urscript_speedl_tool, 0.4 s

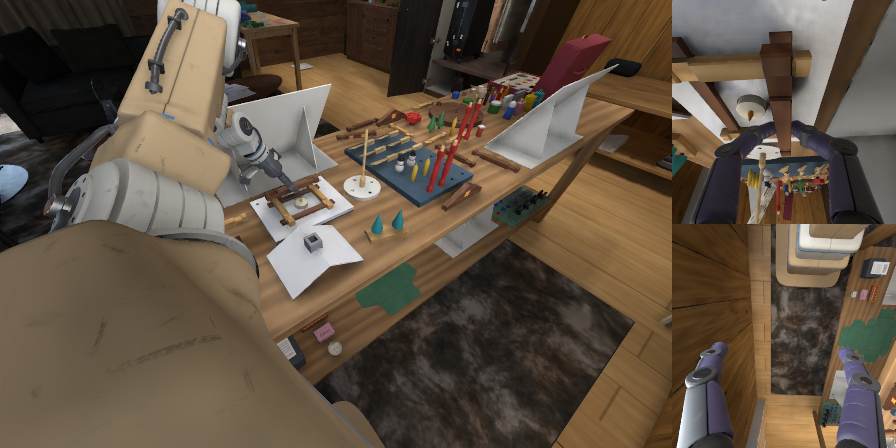R 382 232 -33, 0 100 0, -57 0 82, 126, tips 0 -74 146, 0 74 147. L -131 477 631, 41 87 28, -55 -1 83, 12, tips 0 14 145, 0 -14 146. Base. Head 55 45. Camera 536, 0 71 70, 100 0 0

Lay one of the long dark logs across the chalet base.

speedl(in_tool([0.000, 0.000, 0.000, 0.00, 0.00, 0.00]), a=5) # right
rq_move(0) # right
set_thumb([0.000, 0.000, 0.000]) # right
set_index([0.000, 0.000, 0.000]) # right
speedl(in_tool([0.008, 0.007, 0.021, 0.03, -0.01, -0.02]), a=5) # left
rq_move(255) # left
set_thumb([0.000, 0.000, 0.000]) # left
set_index([0.000, 0.000, 0.000]) # left
set_base([0.000, 0.000, 0.000])
set_head([0.00, 0.00])
